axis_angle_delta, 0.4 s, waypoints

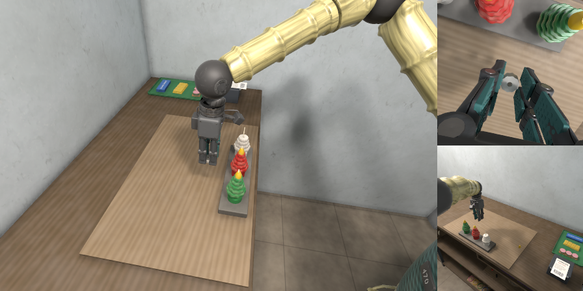R 742 -92 144, 2 1 -100, -27 96 0, 24. Camera 519 374 607, 30 -71 -64, -90 -43 5

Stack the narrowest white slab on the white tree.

position: -4.3 -15.2 4.2; rotation: -0.66 0.74 -0.12 0.5; gripper: 1.5
